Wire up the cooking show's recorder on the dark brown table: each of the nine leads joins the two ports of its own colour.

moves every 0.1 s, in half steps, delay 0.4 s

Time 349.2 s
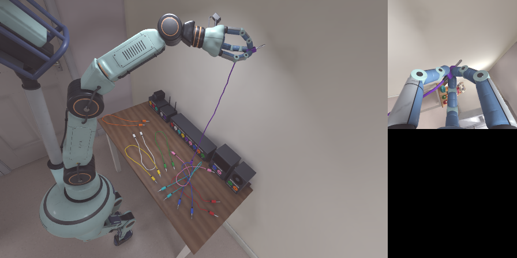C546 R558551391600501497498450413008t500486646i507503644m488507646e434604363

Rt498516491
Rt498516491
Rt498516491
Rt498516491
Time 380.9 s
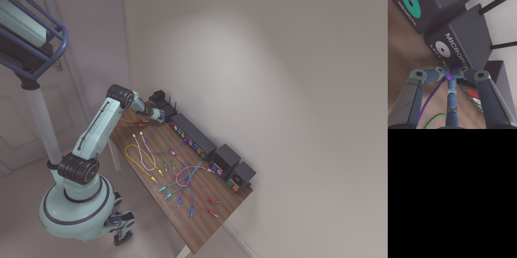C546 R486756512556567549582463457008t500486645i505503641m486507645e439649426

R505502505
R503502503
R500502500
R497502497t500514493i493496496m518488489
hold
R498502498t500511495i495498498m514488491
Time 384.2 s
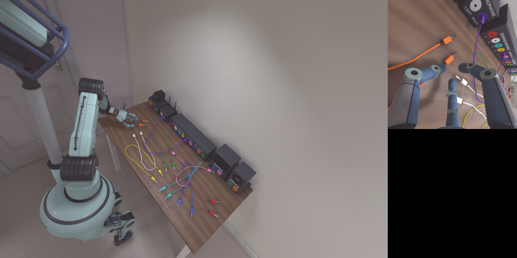C546 R435757489574564521553464423029t500478646i519511647m480512646e405647429

R516504507
R530510516500502500500
R537516518
R535522517500502500500
R523526509
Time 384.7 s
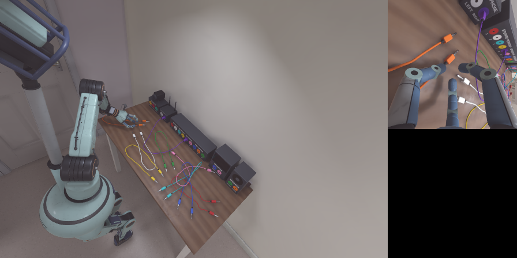C546 R435759489574564518550464421029t500478646i519511647m480512646e405649431

R509526504
R502516502
R500506500
Rt500499501
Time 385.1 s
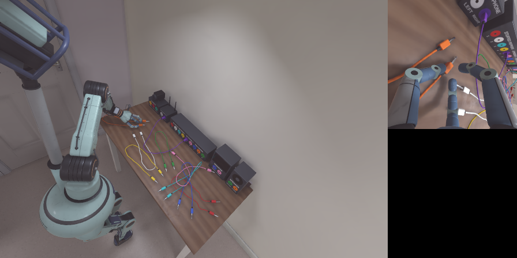C546 R441762492575564517549464421029t500478646i519511647m480512646e408653433

hold
Rt500504501i494497500m504497501
R500504500t500511501i490495500m509494501
R502506500t500511500m510494500
R502506500t500506500i495497500m505497500
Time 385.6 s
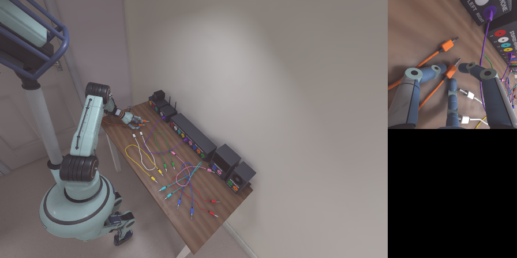C546 R443766493575564517549464421029t500478646i519511647m481512646e409656434

R500504500t500504497i495497497m506495496
Rt500510493i487492491m515488489
Rt500516490i481489485m522484483
Rt500518490i481489486m523483483
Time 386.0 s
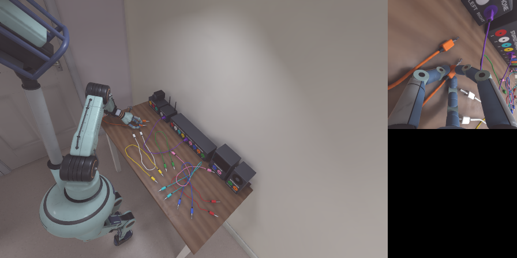C546 R443767493575564517549464421014t500486647i512507647m486509648e409656434

Rt500519489i481489485m524482482
Ri482490487m524482481
Rt500519489i483491488
Rm524481481
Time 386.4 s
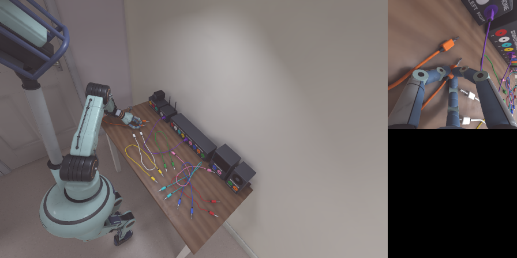C546 R443767493575564517549464421008t500487646i507504644m488509646e409656434

R500502500i484491490
R498492500500498500500
R498478498500496500500
R495456497500494500500t500520488i486492490m524480480
R499438494502492498500
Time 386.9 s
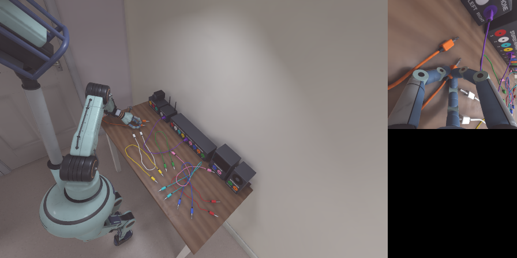C546 R443767493575564517549464421006t500488646i505503642m488509646e409656434

R513422483501492496500
R530412471499492496500i488493491
R547412461500492498500
R557422454500492498500t500518490i491495494m521481483
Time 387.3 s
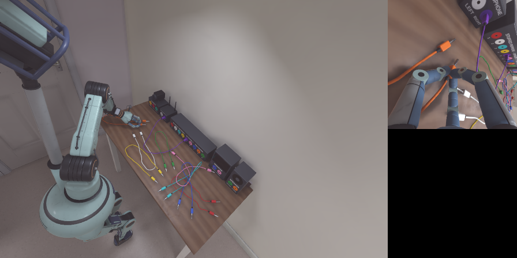C546 R442762493575564519551464422005t500487646i503502642m488509646e409652432

R563428453501492496500t500514492i495497497m517483486
R565432453501492496500m517482486
R567434450499492496500
R568438448499492496500t499515492i495498498m517482486
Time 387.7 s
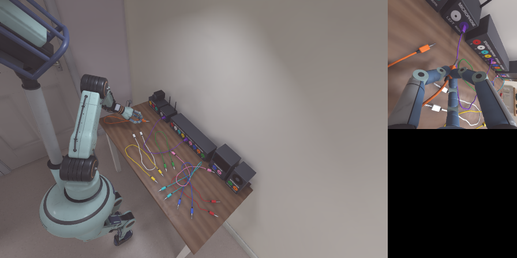C546 R448744487575562525555463425005t500487646i503502642m488508646e413636422

R570442447501494496500
R576446444501494496500
R579456441501492496500
R581468441502492498500t499516492i496498498
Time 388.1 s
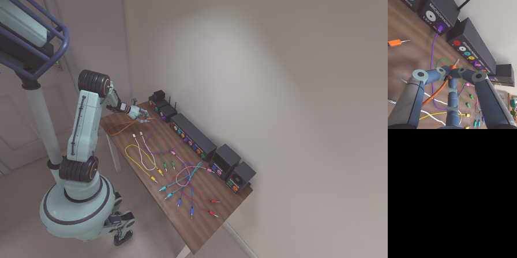C546 R462728477574560530559462429006t500487646i503502642m488508646e422621407

R583480438502492498500
R584492438499492496500t499517491i497499498m517482485
R586506436499492496500
R586520436501492496500
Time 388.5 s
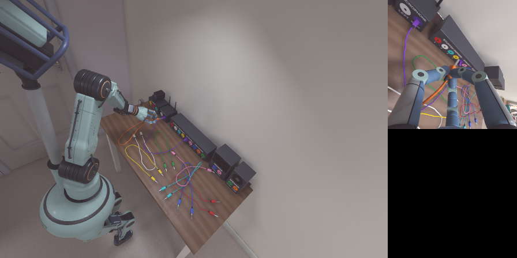C546 R479717465574557535562461433006t500486646i503502643m488508646e428612391

R581532441501492496500
R577544442502492498500t499517490i498499499m517481485
R576552444502492498500
R572558447501492496500
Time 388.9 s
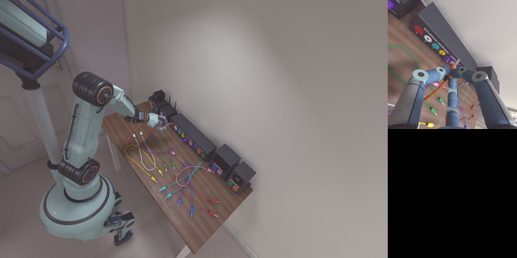C546 R497715452573555540566459437006t500486646i504502642m488507646e433609382

R571562449501492496500t499517490i499499500
R569562452501490496500
R569564452501490496500
R572568455503492497500
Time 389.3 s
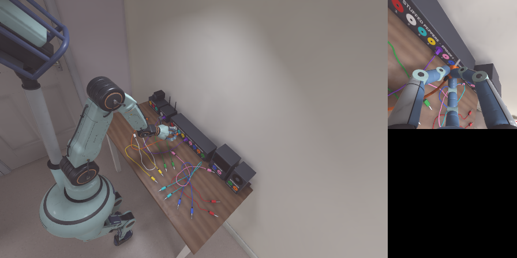C546 R515724439571554545569459440006t500487646i504502642m488507646e445613382

R572572465503492497500t499517490i499500500m518481484
R569570478502492498500t499518489i498499499m519480483
R556562494501492496500t499520488i495498498m521479481
R537544510501492496500t499522486i493496496m523478478
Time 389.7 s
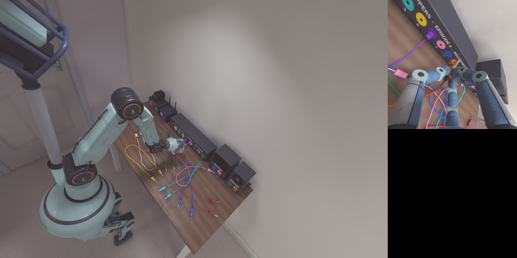C546 R530737429570551550571457445006t500487646i504502643m488507646e463623384

R522530516502490498500t499521488i495497498m522478480
R515520511502492498500t499516492i500500501m516482486
R507508505t499516491
R502502502t499517490m518481484
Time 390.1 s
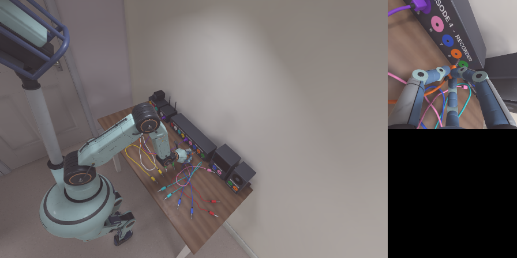C546 R545752424568549555574457448006t500487646i504502643m488508646e480639382

Rt499518489
R500500500500498500500t499518489
Rt498518490
Rt498518490
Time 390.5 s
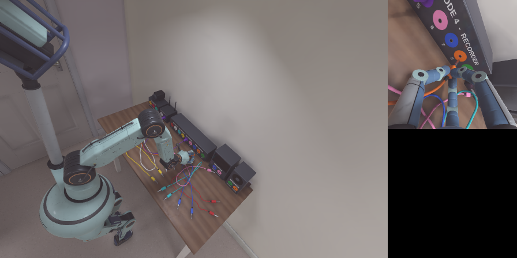C546 R548757427565547559576456452006t500486646i504502643m488507646e484645383

Rt498518490
Rt498518490
R503498505497498505500t498518490
R508498508494498508500t498518490
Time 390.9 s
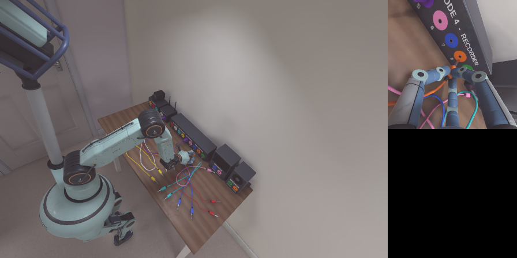C546 R549757427565547560576456452006t500487646i504502643m488508646e484645382

R508498508495498505500t498518490
R508498508t498518490
R510500510t498518490
R513500511t498518490
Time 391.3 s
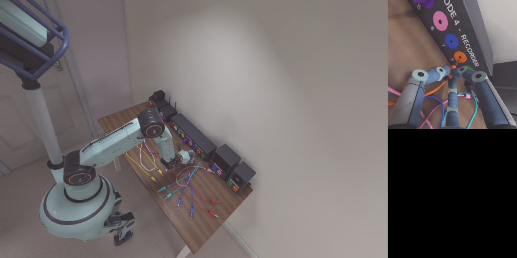C546 R549757427564548560577457453006t500487646i504502643m488508646e484644382

R515500513t498518490
R515500513t498518490
R516500515t498518490
R518500518t498519489m519480483
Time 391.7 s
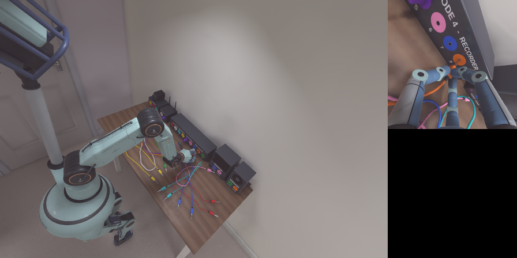C546 R551757429562551559578457455006t500487646i504502643m488508646e483644383

R521500520t498521487i497498498m522479481
R521498520t498522486i494496496m523479480
R520500518t498522487i493496496
R516500515t498522487
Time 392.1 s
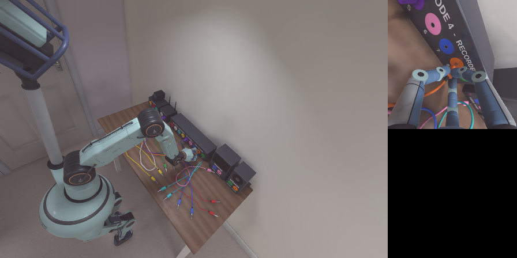C546 R554757432562551559578457455006t500487646i504502643m488507646e484645384

R511500512t498522487
Rt500520488i483490485m525485482
hold
hold
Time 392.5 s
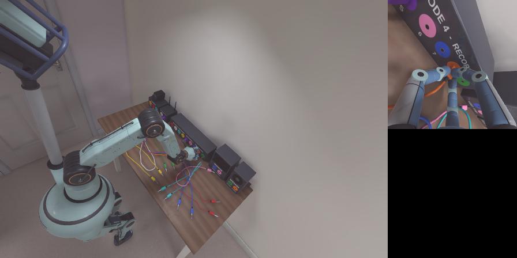C546 R557757434562552559578457455006t500487646i504502643m487507646e484646384

R508502506i485491487
R503502505
R500502502
R498500498
R498500498i485491489m525484482
hold
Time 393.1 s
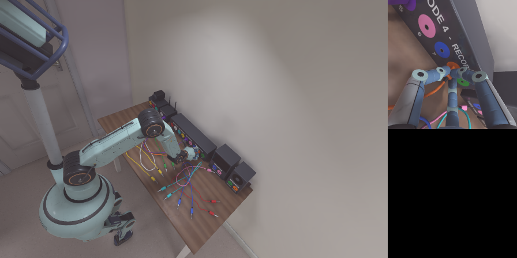C546 R557756434562552559578457455005t500487646i503502642m487508646e484646384

hold
hold
R498502498i486492489m524482481
hold
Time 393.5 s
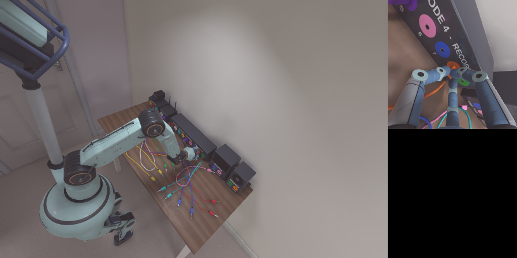C546 R556756434562551559578457455005t500487645i503502642m488508646e484646384

R496502499
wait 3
R497500497t500516492i489494493m519486487
R495496497t500505498i496498498m507495497
R490486492t500499500i501501500m499500500
R485470487498496502500t500497500i503502500m497501500
R472448484498492502500t500495499i506503501m496502499
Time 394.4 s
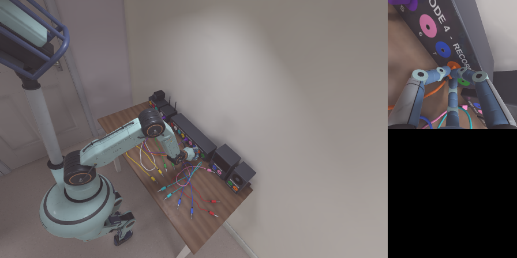C546 R556757434563551559578457454005t500487645i503502642m488508646e484646384

R458438487498488502500t500492500i512507503m494503499
R440442505498486502500i512507503m495502500
R426452527498486502500t500496501i511506504
R417462543498486502500
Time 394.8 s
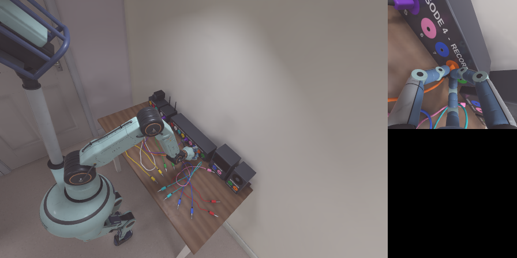C546 R554752432561552560579458456009t500485646i504503642m486509647e483643383

R415470550498486502500i504502502
R417476551498488502500
R416480554497486503500
R414484556497486503500
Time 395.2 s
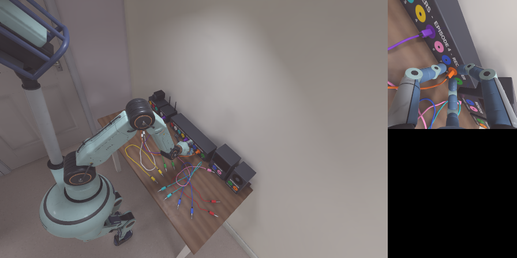C546 R542742434555553564583458463026t500478646i515509645m481512646e473630380

R417488558498486502500
R415492558498486502500
R416496556498486502500
R416500556498488502500
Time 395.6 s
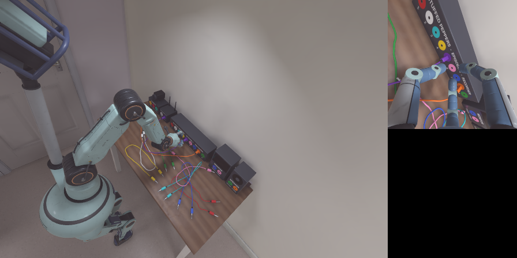C546 R521736446547556569587459474029t500478647i519511647m481512646e463623383

R417504558498488502500
R417508558498486502500
R414512556497486503500
R416516556497486503500
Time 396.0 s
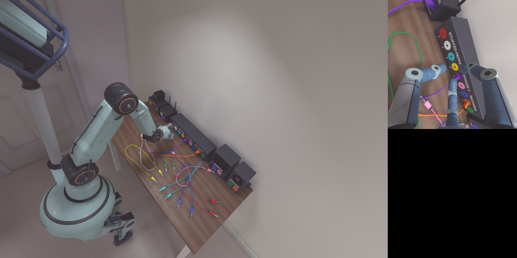C546 R502735458539557572590460483029t500478647i519511647m481512646e454620388

R416520556498486502500
R420524553498486502500
R420526553498486502500
R420532553498486500500
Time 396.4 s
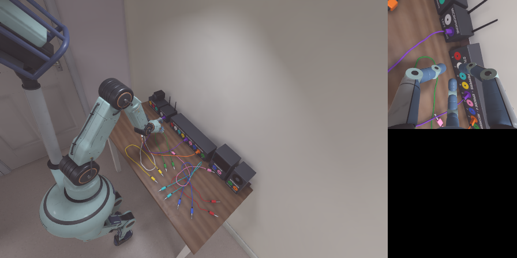C546 R486736469533559574592461491029t500478647i519511647m481512646e447620394

R422534552498488500500
R422540552497488503500
R427546549497486503500
R448554534498486500500
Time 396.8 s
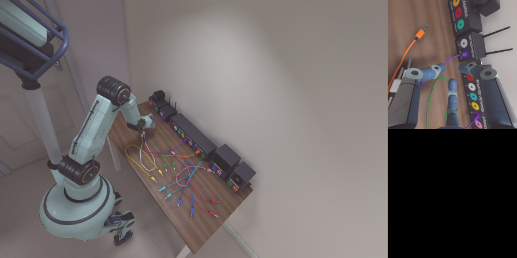C546 R467741481524561576593462501029t500478647i519511647m481512646e442623402

R473556518498486500500
R491546506498486502500
R498530500498488502500
R500516500
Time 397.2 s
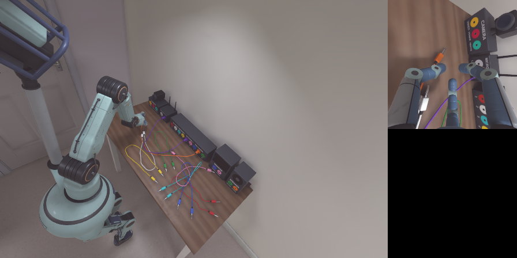C546 R448751493515563576592463512029t500478647i519511647m481512646e437630413

R502506500498498500500
hold
hold
hold
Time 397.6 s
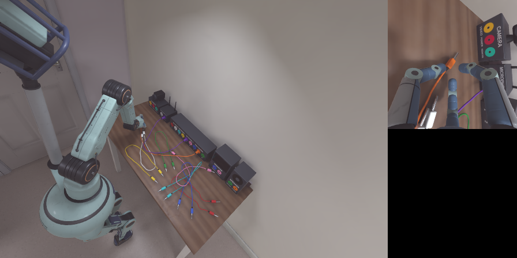C546 R446760494508564577591464520029t500478647i519511647m481512646e439638419

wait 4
R501500514500494500500
R504504528500490500500
R505510532500488500500
R503516530500490500500
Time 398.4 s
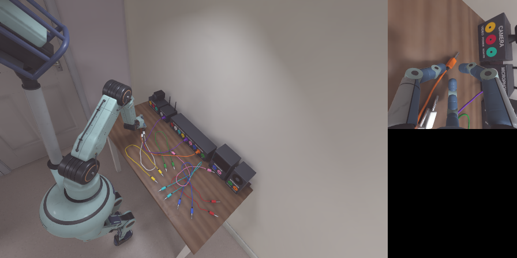C546 R446761494508564576591464521029t500478647i519511647m481512646e439639419

R500524520500494500500
R500526508
R500516502
hold
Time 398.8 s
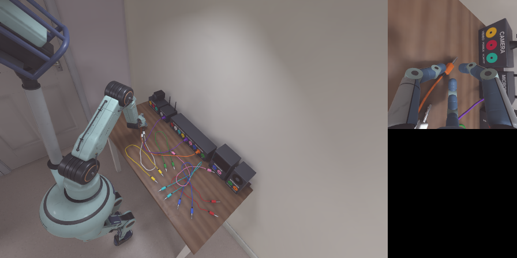C546 R447762500503564577589464527029t500478647i519511647m481512646e441641420

hold
R500504500t500506500i495497500m504497500
R500508500t500512500i490494500m509494500
Rm509494500
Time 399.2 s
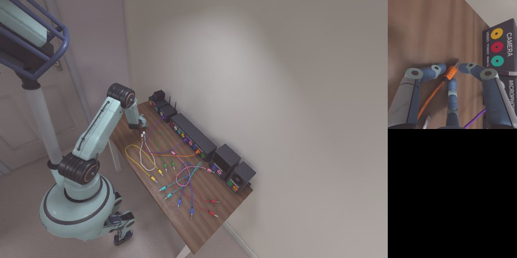C546 R447766502501564577589464529029t500478647i519511647m481512646e442645423

R500504500t500504498i493496497m505496498
Rt500510493i487492490m514490490
Rt500517489i480488484m522485483
R500502500t500516491i485491489m519486486
Rt500513493i490494493m516488489
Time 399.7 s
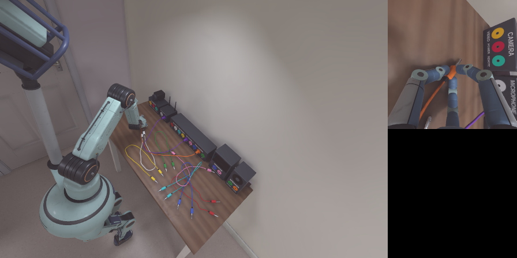C546 R447767502501564577589464529014t500486647i512507647m486510647e442646423

Rt500515492i489494493m518486487
Rt500517490i487493491m520485484
Rt500518489i487492491m522484483
hold
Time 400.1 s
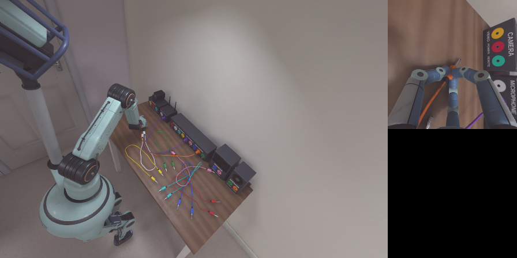C546 R447767502501564577589464529007t500487645i505503641m488509645e442646423

Ri488492492m521483483
hold
R500498500
R500488498500502500500
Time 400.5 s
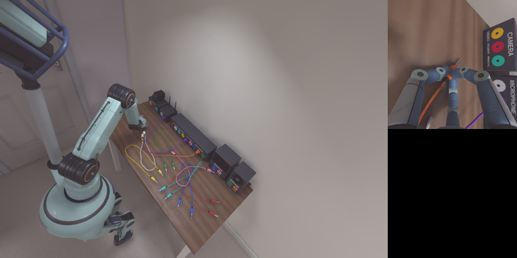C546 R447767502501564577589464529006t500487645i505503641m488509645e442646423

R501470494500504500500
R502448489502506500500t500513493i496497498m516485488
R512432479502508500500t500512493i497498499m514486489
R529424465502510500500
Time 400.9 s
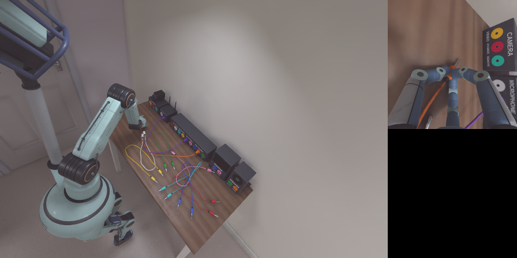C546 R447766502502564577589464528006t500487645i504502641m488509645e442646423

R544424451502510500500t500514493m516485488
R557428442502510500500i496497498
R560438439502508500500t500516491i493496496m518483485
R564442438502508500500t500518489i491495494m520482483
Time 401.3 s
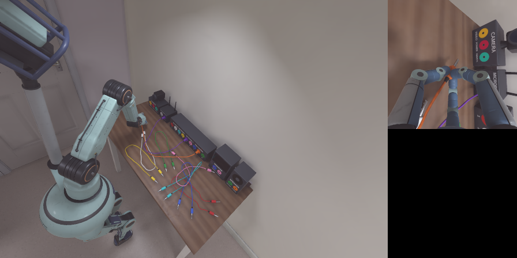C546 R449754498506563577590463523006t500487645i504502641m488508645e440637418

R566444436502508500500t500519489i490494494m521481482
R566446436502510500500t499517490i493496496m519482484
R568446436502510500500t499513493i498499500m514485489
R570448435502510500500t499515491i496497497m517483486
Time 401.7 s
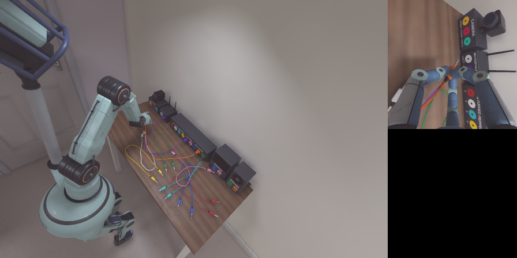C546 R461739486511562578591462517006t500487646i504502641m488508645e442624404

R568450436502508500500t499514492i497498498m516484487
R569450433502510500500i499499499m514484488
R569454433502510500500t499514492i499499500
R571456433502510498500t499516491i496498498m517483486
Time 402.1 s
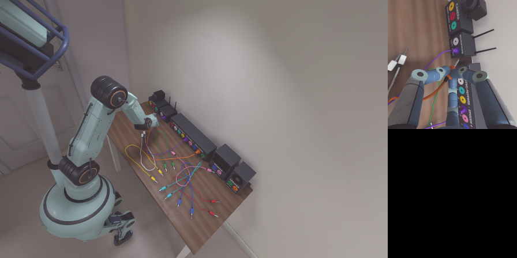C546 R476728472517560578592462510006t500487645i504502642m488508645e443615389

R573460432502510498500t499515492i497498499m516483487
R574464430502510498500t499514492i499499500m514484488
R573470430502508500500t499516491i497498499m517483486
R574474428502508500500t499515491i498498499m516483486
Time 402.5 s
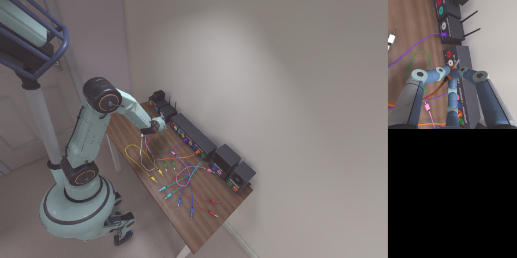C546 R491717457522559578592462503006t500486645i504502641m488508645e442610377

R578480427502510498500t499514492i499500500m515484488
R576488428502510498500t499514492
R578492427502510498500t499515492i500500501
R579498425502510500500
